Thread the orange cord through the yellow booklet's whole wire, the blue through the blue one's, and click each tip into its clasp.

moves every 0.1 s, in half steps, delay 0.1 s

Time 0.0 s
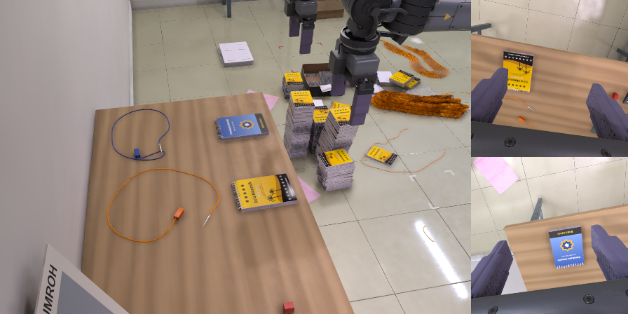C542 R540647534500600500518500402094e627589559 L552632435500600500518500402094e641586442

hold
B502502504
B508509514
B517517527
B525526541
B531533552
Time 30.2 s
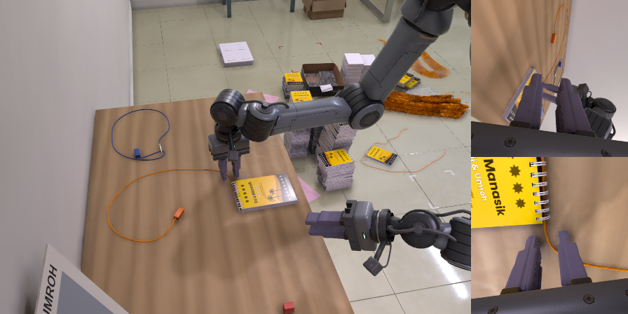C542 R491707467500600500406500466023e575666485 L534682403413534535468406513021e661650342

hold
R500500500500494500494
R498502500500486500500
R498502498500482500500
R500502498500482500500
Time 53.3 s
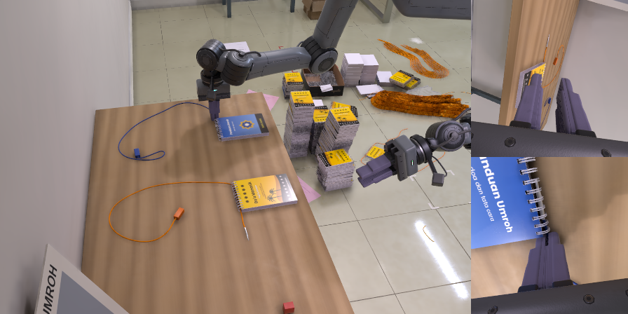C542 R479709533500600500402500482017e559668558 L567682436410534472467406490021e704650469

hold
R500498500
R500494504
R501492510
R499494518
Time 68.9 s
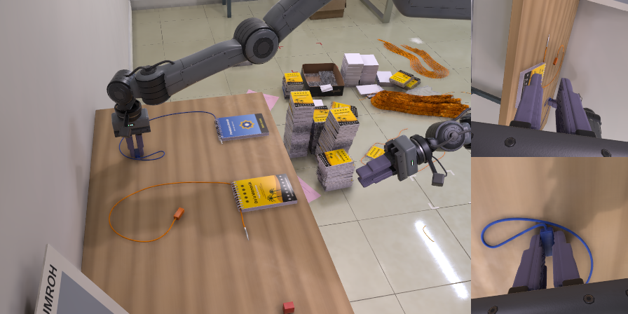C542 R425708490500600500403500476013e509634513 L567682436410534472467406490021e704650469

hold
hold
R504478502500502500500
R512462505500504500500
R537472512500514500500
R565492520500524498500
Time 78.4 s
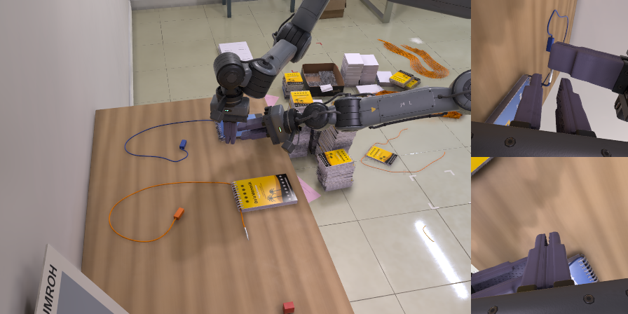C542 R492695487500600500401500517003e538656555 L498692494407534516466406506021e635648473

L470510506
L466508506
L474508504
L486506501
hold
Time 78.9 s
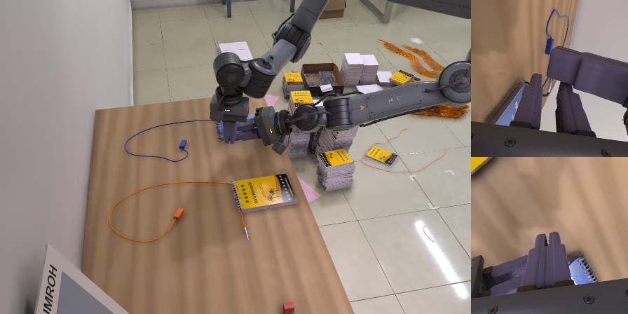C542 R492695487500600500401500517003e538656555 L492694496407534517466406506021e627645479

hold
L500500500500500500480
hold
hold
hold
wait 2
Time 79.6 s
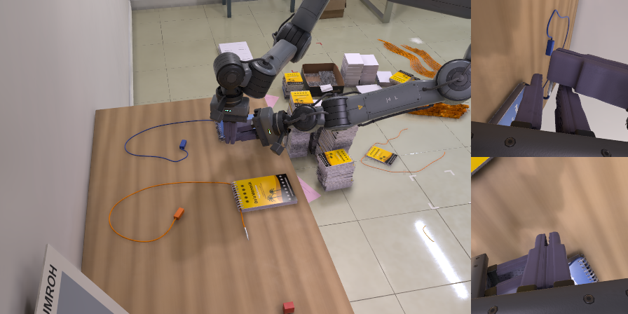C542 R492695487500600500401500517003e538656555 L491695495407534516466406506005e627645479

hold
hold
R500500500500500502513
hold
R500500500500500500500
hold
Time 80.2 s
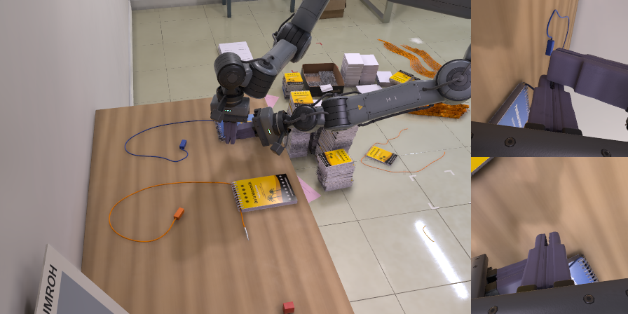C542 R492695487500600500402500517011e538657555 L491695495407534516466406506003e627645479

hold
hold
R495490490500500500514
R486476475
R465476476
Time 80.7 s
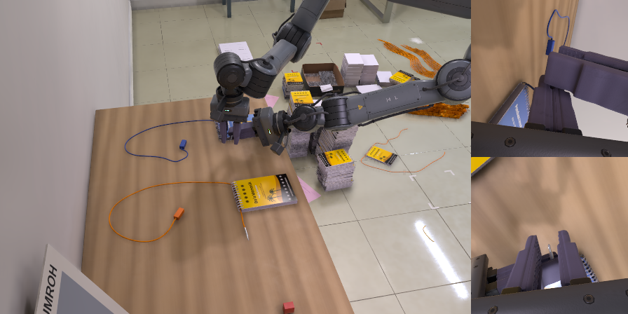C542 R491692485500600500401500517030e537655553 L491695496407534516466406506003e627645479

R435492492
R417508515
R414518531
R416522537
R420522537
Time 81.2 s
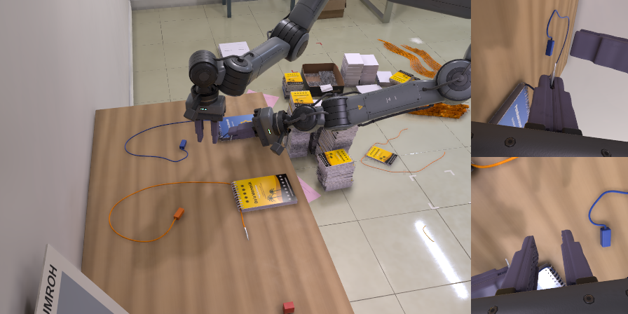C542 R470694489500600500401500517030e533649545 L491695496407534516466406506003e627645479

R430520534
R442520532
R459522526
R479526521
R495522514
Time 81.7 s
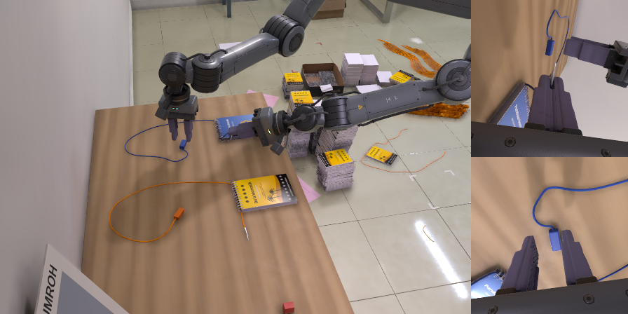C542 R457700496500600500401500517030e529644542 L491695495407534516466406506003e627645479

R500512508
R500502502
hold
hold
hold
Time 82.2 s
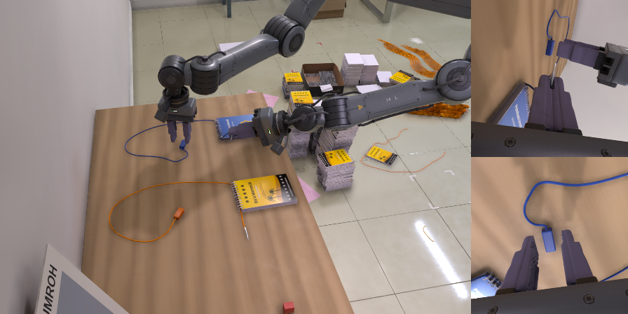C542 R456702497500600500401500517030e530645543 L491695495407534516466406506003e627645479

R500514502500504500497
R500526502500508500497
R502528502500506500500
R502524500
R500516500
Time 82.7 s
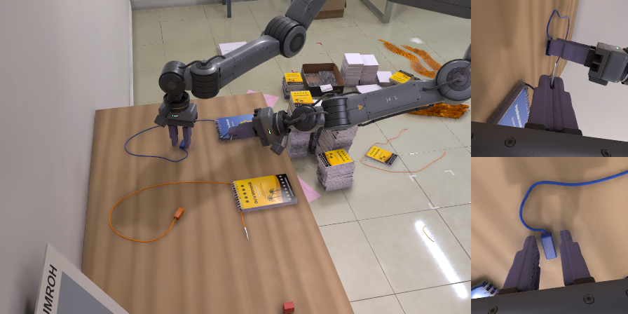C542 R457708498500600500402500521027e531645541 L491695495407534516466406506003e627645479

hold
hold
R500500500500500500473
hold
hold
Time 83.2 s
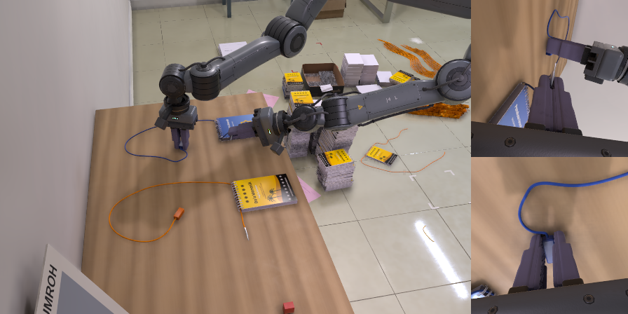C542 R457708498500600500402500521013e531645541 L491695495407534516466406506003e627645479

hold
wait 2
R510476493
R521454485
R540454468
R559462454500498500500
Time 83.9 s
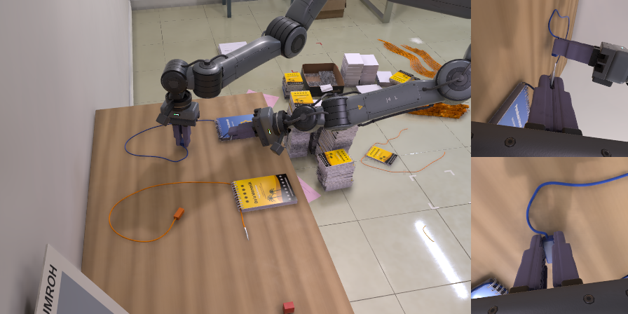C542 R461701494499600500402499521013e532646542 L491695496407534517466406506003e627645479

R575474445
R577486441500496498500 L502500500
R573490444
R567488450500498500500
R562490466500498500500
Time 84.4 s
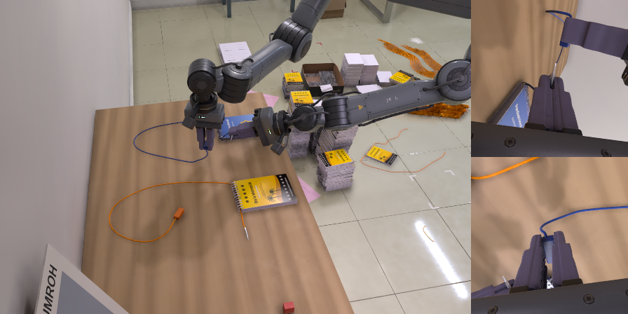C542 R481696479499600500402499518013e537649541 L491695495407534516466406506003e627645479

R553494485
R537498508
R521500521
R509500517
hold
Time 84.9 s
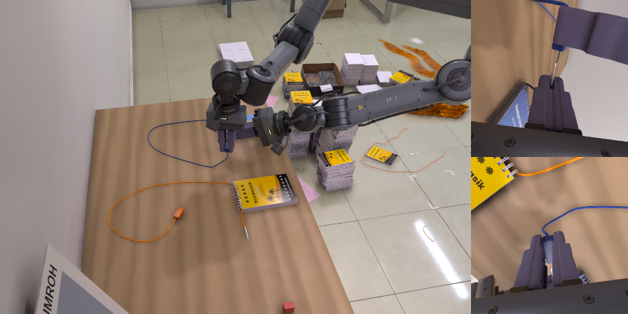C542 R490695480499600500402499518013e538653547 L491695496407534517466406506003e627645479

hold
hold
hold
R500500504
R500500508
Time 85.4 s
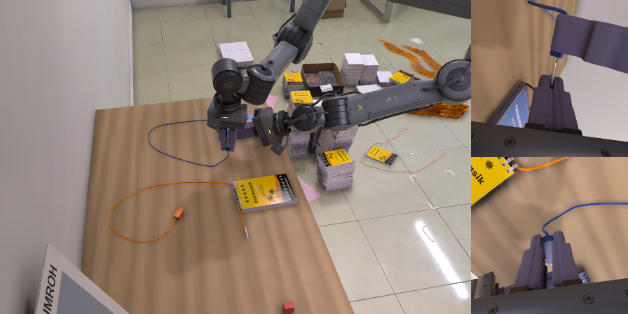C542 R490695480499600500402500518013e538653547 L491695495407534516466406506003e627645479

R501502510
R503502510
R503500510 L500500498
R503500512 L500500494
R503500516 L497500488
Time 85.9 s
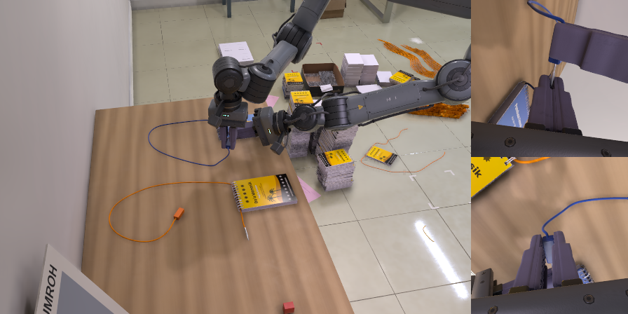C542 R491695483499600499402499518013e537654550 L492695496408534517466406506003e627645479

R503500514 L497500486
R503502510
hold
hold
R502502508 L497502480
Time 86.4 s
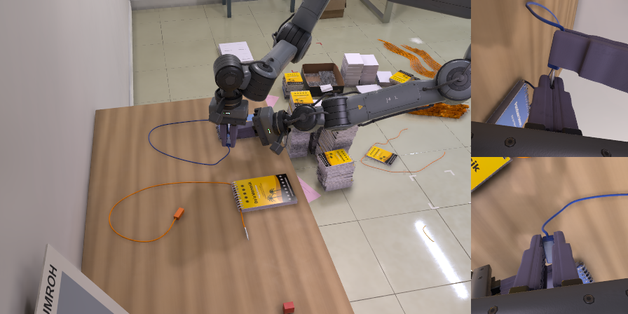C542 R491695484499600499402499518013e537655551 L491694496408534518467406506003e627644478

R503502510 L497502478
L497500482
R502502508
L499502480
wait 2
R502504506 L499502488
R500504502 L500502494
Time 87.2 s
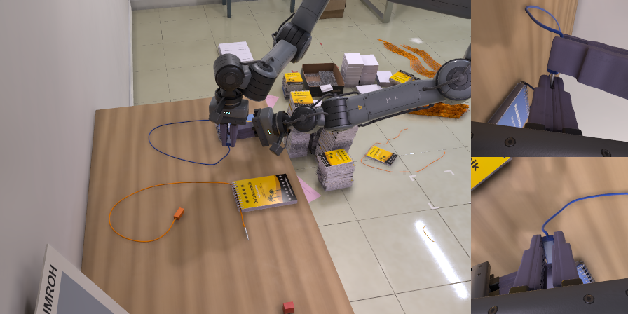C542 R491695484499600498402499518013e537655552 L491694495408534518467406506003e627644478

R500502500 L500500500
R498500496 L500500506
L502500508
L502500508500500500500
hold
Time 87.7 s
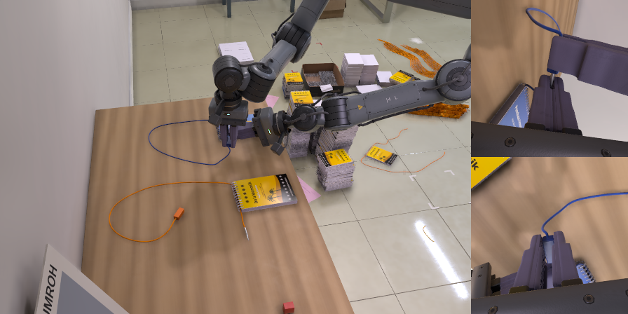C542 R491695484500600501402500518013e537654551 L491695495407534516466406506003e627645479

hold
R498500498 L500498504
R498500500 L500498502500502500517
hold
hold
hold
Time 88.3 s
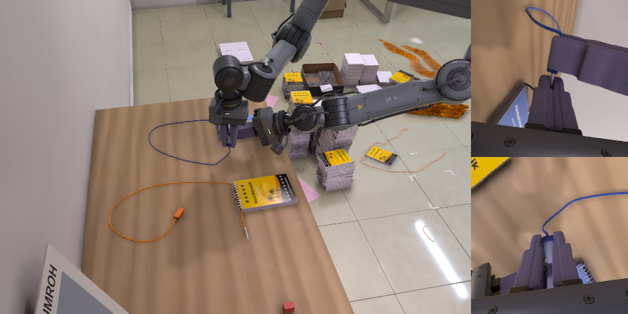C542 R491695484499600500402499518013e537655551 L491694496407534516466406506020e627645479

hold
hold
L504498498
L524492495
L546484491
L567478488
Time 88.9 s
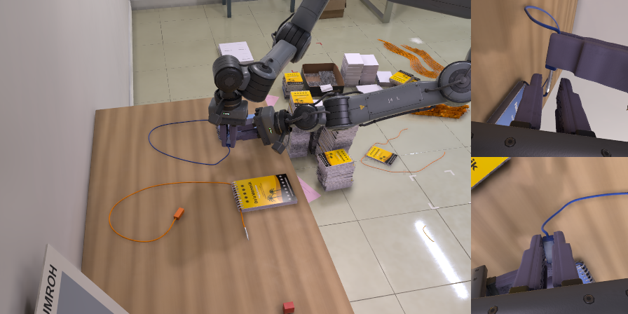C542 R491695484499600500402499518013e537655551 L495693495407534516466406506020e633647474

R500502498 L577472487
R485510487500498500500 L577472487
R473520476500496500500 L571472488
R464526466500496500500 L561476486
R462530464500496502500 L553480489
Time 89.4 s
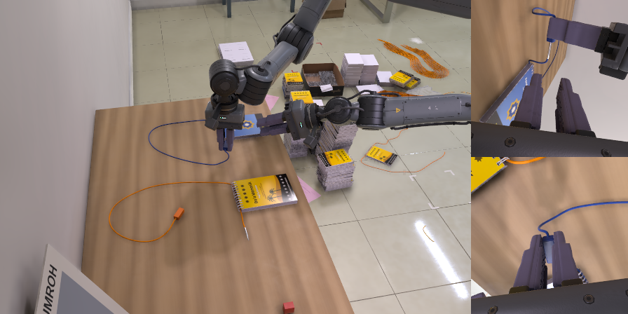C542 R487698480500600500401500516013e539652542 L515686491408535516466406506020e654651461

R464532468500494502500 L542484494
R473532476 L532488496
R485530487 L518494499
R494526496498500502515
R498516500
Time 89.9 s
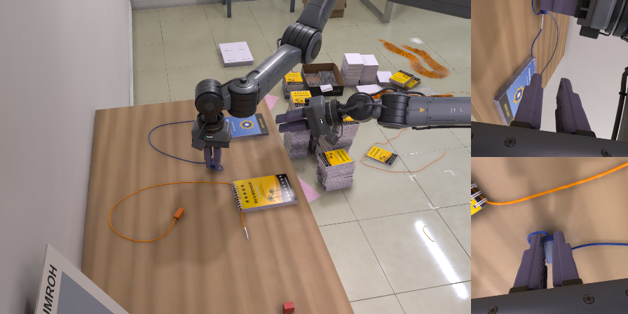C542 R480707474500600500401500513013e542646532 L524683490407534516466406506020e662651458

R500506500500500500500
hold
hold
L500500500
hold
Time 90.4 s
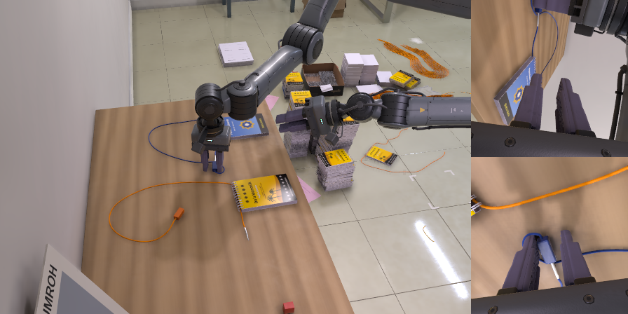C542 R480708474500600500401500513027e542646532 L524683490407534516466406506020e662651458

hold
R500474502500498500500
R504450506500496500500
R515462515500484500500
R526488525500474500497
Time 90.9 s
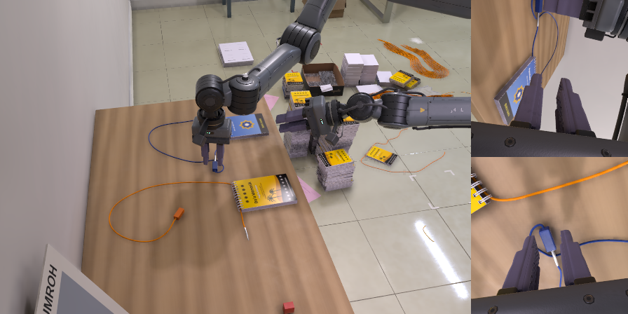C542 R481701475499600500400499507028e540648536 L524682490407534516466406506020e661651458

R530502528502472498500
R527504524502474498500
R519502517500480500500
R515502513500486500500
R508500508500492500500
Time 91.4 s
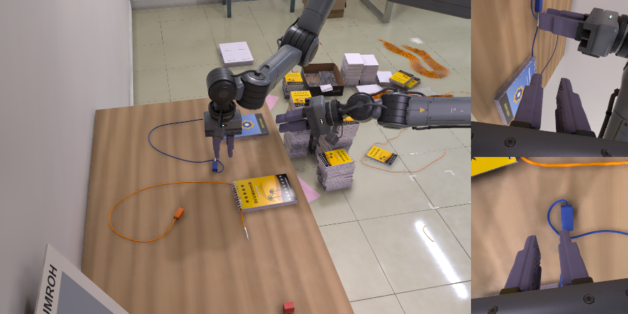C542 R488701481499600500401499486025e542655546 L524683490407534516466406506020e661651458

hold
hold
hold
hold
hold
B502502501
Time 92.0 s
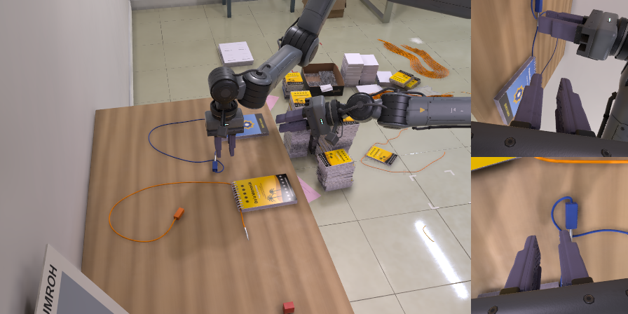C542 R488701481499600500401499485025e542655546 L524683490407534516466406506020e661651458

B509509502
B519517503
B528526504
B535533505
B540538506
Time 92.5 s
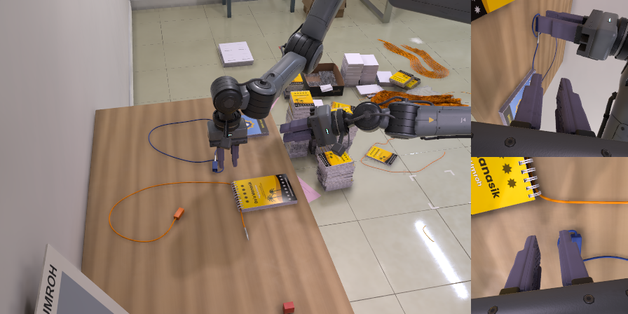C542 R491701464499600500401499483025e545655529 L527683473407534515466406506020e665651443

B543541506
B544542506
B543541507
B540538506
B534532505
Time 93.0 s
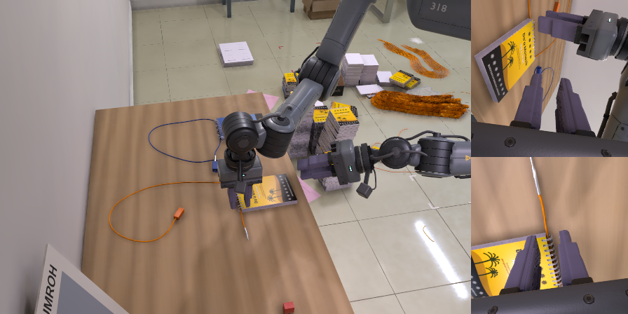C542 R500701425499600500402499481025e551655495 L535683435407534513466406505020e673651412

B526525504
B518517503
B509508501
hold
hold
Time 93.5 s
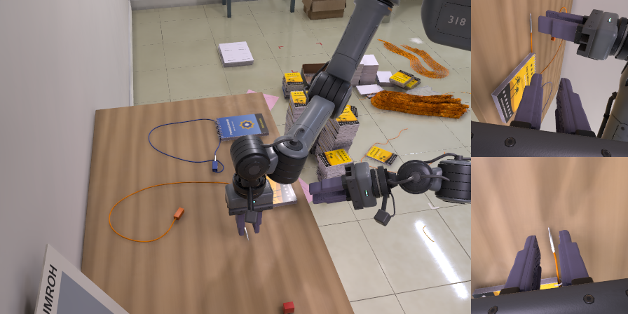C542 R502701415499600500402499480025e553655483 L537683425407534512466406505020e676651400

hold
hold
hold
hold
hold
